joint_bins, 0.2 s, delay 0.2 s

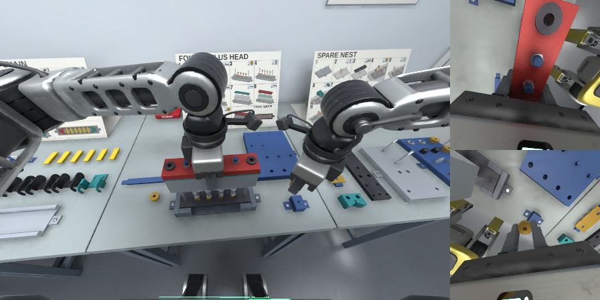R joints 117 51 -119 136 -84 73 -151, 302 -174 982, 0 0 -100, 78 -63 0, 25. L joints 88 22 -81 121 92 -98 14, 309 31 1012, 0 0 -100, -100 -9 0, 44. Torso joints 436. Base. Head 0 48. Camera 120 0 1307, 67 0 -74, 0 -100 0

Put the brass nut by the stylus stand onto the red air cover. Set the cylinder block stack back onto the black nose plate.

128 128 128 128 128 128 128 0 125 128 125 128 124 130 127 79 128 128 128 128 128 128
